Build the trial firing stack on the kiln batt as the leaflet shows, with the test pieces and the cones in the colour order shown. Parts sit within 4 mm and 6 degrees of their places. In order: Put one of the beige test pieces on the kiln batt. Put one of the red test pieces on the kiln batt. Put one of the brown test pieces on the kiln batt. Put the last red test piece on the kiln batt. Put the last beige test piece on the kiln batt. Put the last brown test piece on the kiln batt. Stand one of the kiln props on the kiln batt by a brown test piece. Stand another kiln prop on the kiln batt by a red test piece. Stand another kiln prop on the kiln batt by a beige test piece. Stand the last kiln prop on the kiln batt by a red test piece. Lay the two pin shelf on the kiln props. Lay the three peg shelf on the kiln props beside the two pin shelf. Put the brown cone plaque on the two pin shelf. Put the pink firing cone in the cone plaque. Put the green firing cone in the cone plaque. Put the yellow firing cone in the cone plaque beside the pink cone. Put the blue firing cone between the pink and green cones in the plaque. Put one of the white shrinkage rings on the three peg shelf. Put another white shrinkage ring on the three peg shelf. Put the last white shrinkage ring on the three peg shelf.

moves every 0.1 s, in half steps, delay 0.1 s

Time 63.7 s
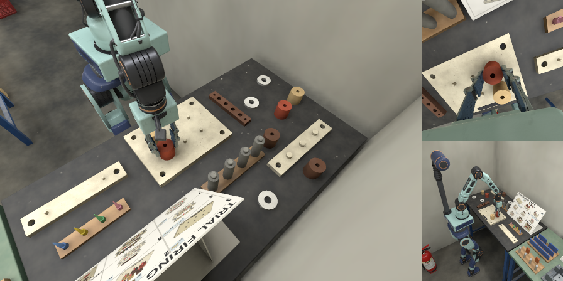C557 R469639334500600500416500445048e442500379

R500498500
hold
hold
hold
R500500500500500500514
R500500500500500500513
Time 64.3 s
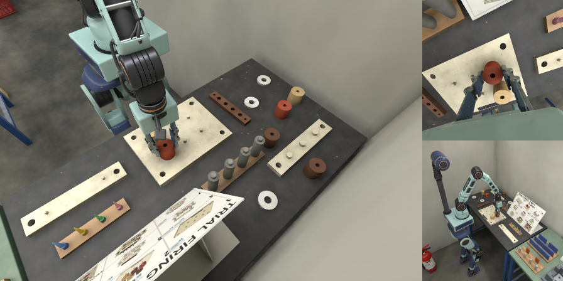C557 R469639334500600500416500445048e442500379

hold
hold
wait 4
R502500500
hold
hold
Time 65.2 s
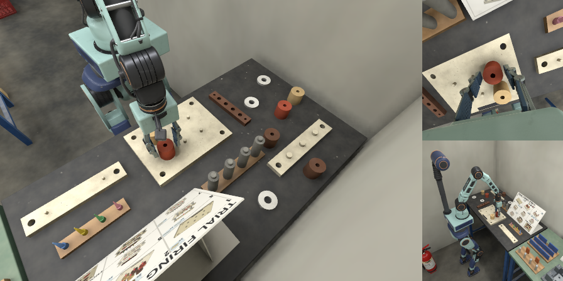C557 R470639334500600500416500445061e442500379

hold
R500482500
R504460500
R518434502500498500500
R538424506500494500500
R565434512500488500500
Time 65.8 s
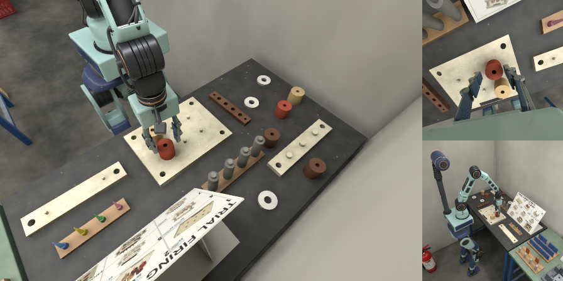C557 R471631334500600500416500445061e440497385

R587452516500480500511
R599468518502476500500
R601476518502476500500
R605480518500474500500
R605484518500474500500
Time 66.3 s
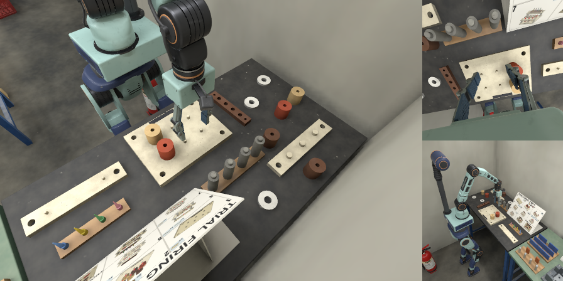C557 R493618338500600500427500431072e445496389

R605486518500474500500
R603484518500476498500
R603484518500476498500
R603486518500474498500
R605494518500474498500
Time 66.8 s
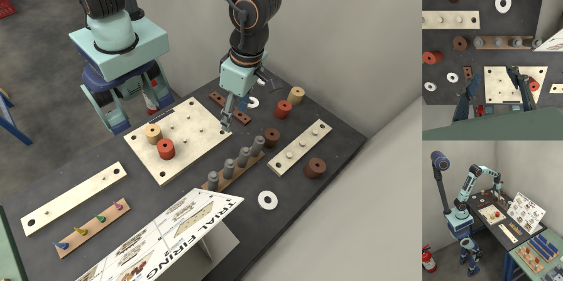C557 R521614343499600500446500416072e457503385

R603504518498474500500
R595528517498474500500
R587550516498476498500
R565574512500480498500
R541584507500482498500
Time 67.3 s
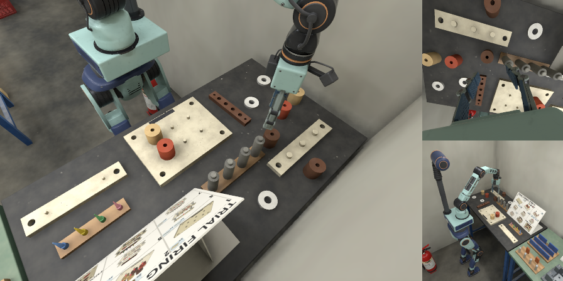C557 R548618348499600500467500405072e474516381

R520574502
R506552499498496498500
R500526498
hold
hold
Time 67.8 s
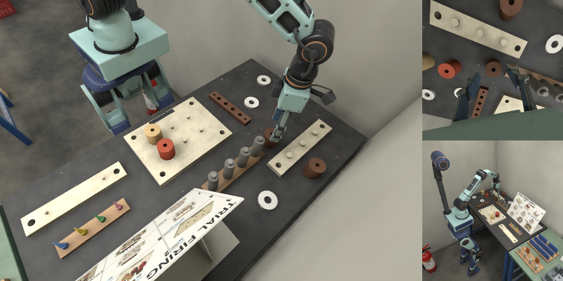C557 R554634349499600500476500403072e481525378

hold
R496516500
R494532497
R496540498
R500536500
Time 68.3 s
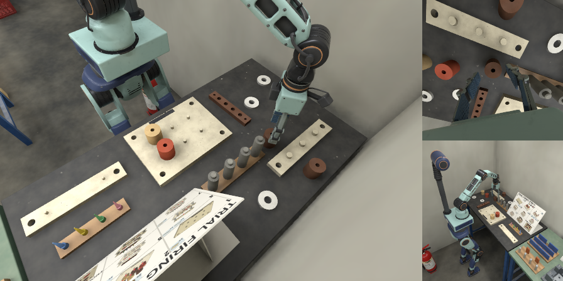C557 R553638349500600500476500403072e482526377

R500530502
R500520500
R500510500
hold
hold
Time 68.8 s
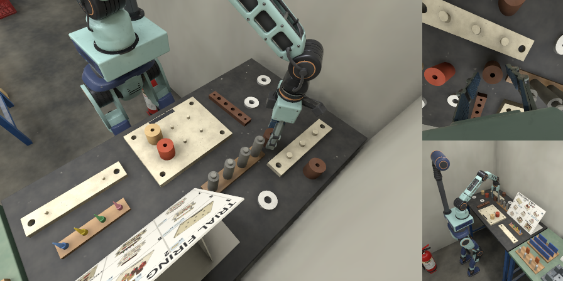C557 R553644349500600500476500403072e483529376

R500500500500500500460
R500500500500500500460
R500500500500500500460
R500500500500500500460
R500500500500500500460
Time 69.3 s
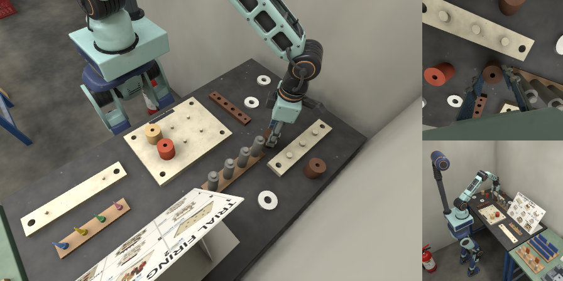C557 R553644349500600500476500403048e483529376

R500500500500500500490
R500500500500500500490
R500500500500500500490
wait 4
R500480500
R500454500
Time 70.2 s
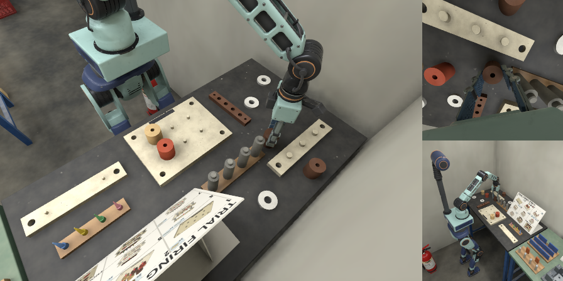C557 R553644349500600500476500403048e483529376

R494422501
R486402502500496500500
R465398504500494500500
R443410507500494500500
R418442510502494500500
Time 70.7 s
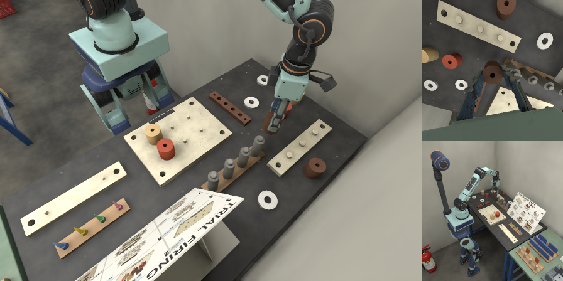C557 R547622349500600499479499402048e475518380

R400468512502494500500
R392496513
R392514513500496502500
R392524513500494502500
R390524513502494502500
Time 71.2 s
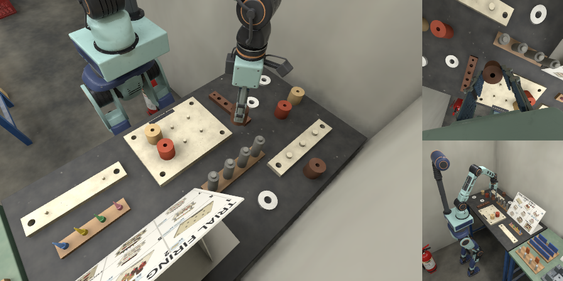C557 R520619353501600499484500401048e456502386

R392522511502494502500
R394524512500494502500
R394526514500494502500
R391526515500494502500
R396526514502494502500
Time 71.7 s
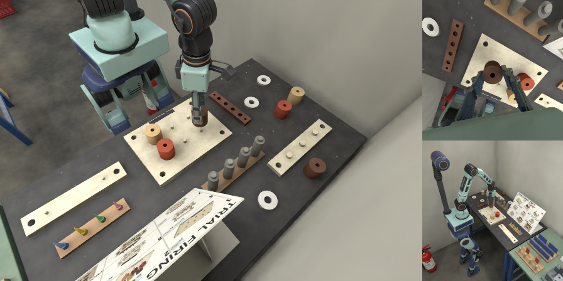C557 R491626356501600500489500401048e442494393

R402528511502496502500
R424528509
R453524507
R477514503
R492504501
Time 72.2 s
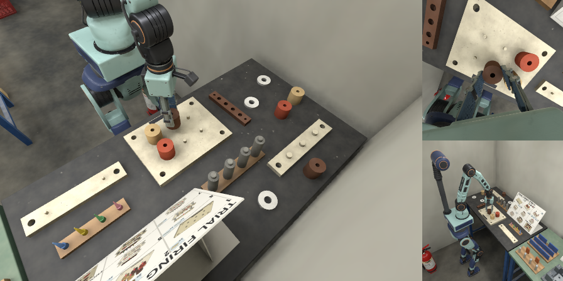C557 R471633359500600500492500400048e435492395

hold
hold
hold
R500504498
R498508498
R498510500
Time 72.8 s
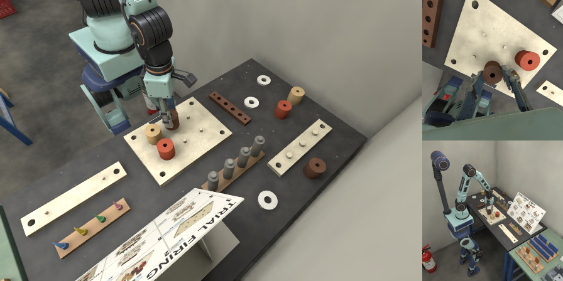C557 R471634359500600500492500400048e436492394

R498510500
R498510500
R500510500
R500510500
R500510500
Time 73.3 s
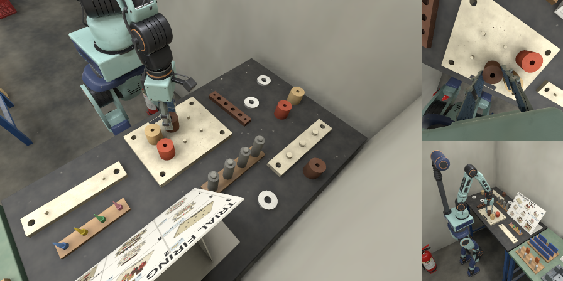C557 R470637358500600500492500400048e437493392

R500510502
R500510502
hold
R500498500
hold
hold
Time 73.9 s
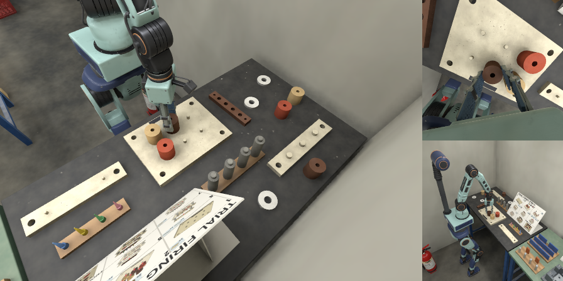C557 R470639359500600500492500400048e438494390

hold
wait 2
R500500500500500500514
R500500500500500500513
hold
hold
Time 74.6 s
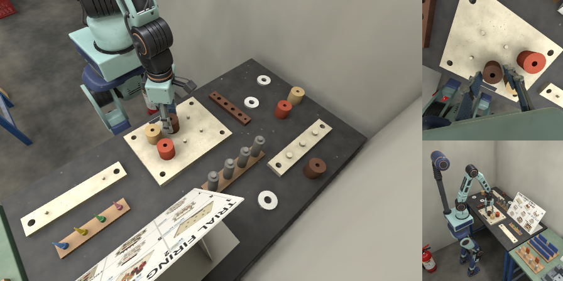C557 R470639359500600500492500400061e438494390

hold
hold
R500482500
R504460500
R522438505
R545430509
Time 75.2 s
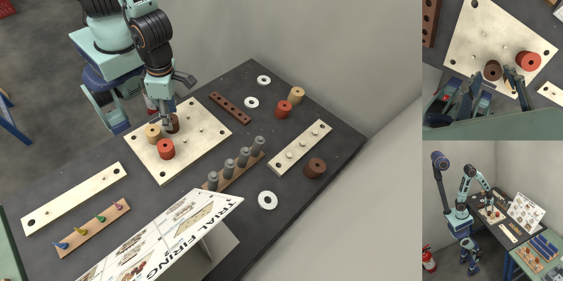C557 R471634359500600500492500400061e436493393

R575448517
R594476521502502500511
R606496523
R606504523500502500500
R606508523
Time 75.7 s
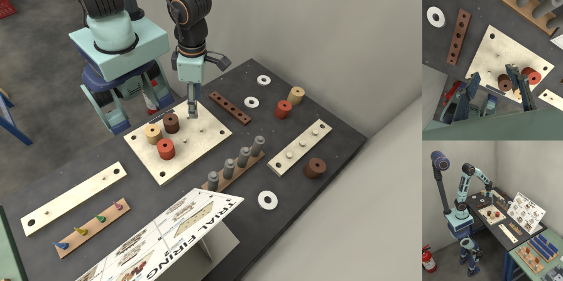C557 R493624364500600500491500400072e440492397

R604510522500502498500
R602510522
R604510522500502498500
R606510525
R604510522498502498500
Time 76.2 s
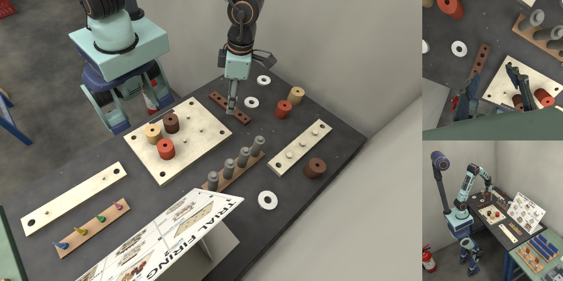C557 R522627370499600500489500401072e457500391

R604510522
R604510522500502498500
R602510522500502498500
R602512522500502498500
R600514522
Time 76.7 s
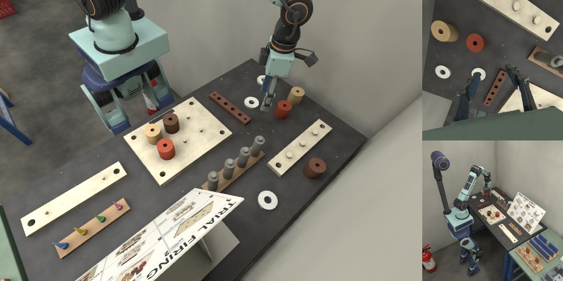C557 R550629376499600500487500401072e475512389

R596518519
R571520514498502498500
R545520509
R522512505
hold
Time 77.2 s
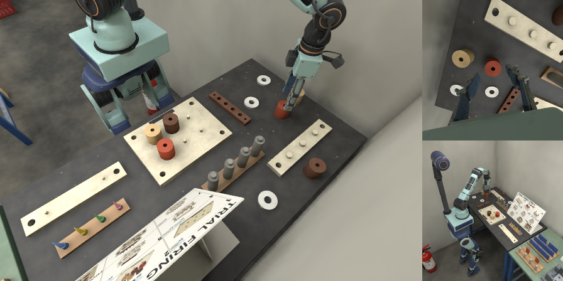C557 R569634380499600500485500401072e491527391

hold
hold
R498514498
R494530497
R494540497
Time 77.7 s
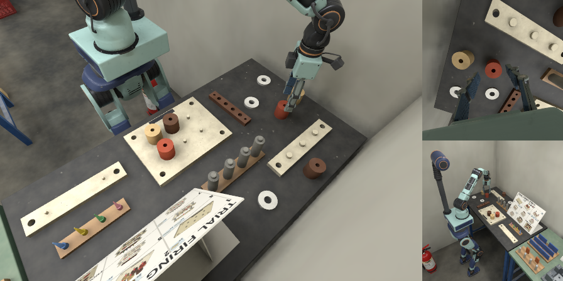C557 R569636380500600500486500401072e491528391

R498538498
R500530500
R500520500
R500508500
hold
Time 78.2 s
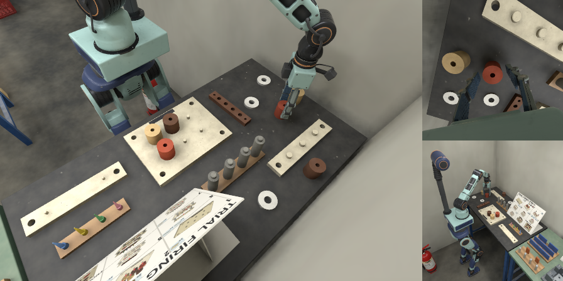C557 R569644380500600500486500401072e493532390

R500500500500500500460
R500500500500500500460
R500502500500500500460
R500502500500500500460
R500500500500500500460
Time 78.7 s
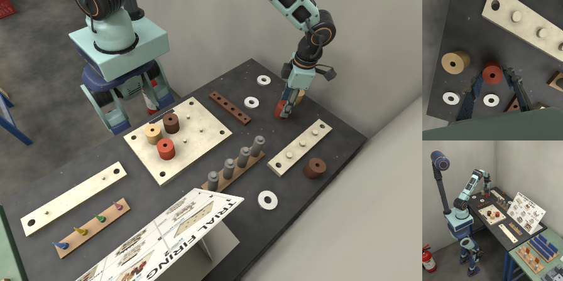C557 R569644380500600500486500401049e493532390

R500500500500500500490
R500500500500500500490
R500500500500500500490
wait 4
R492484499
R478468497
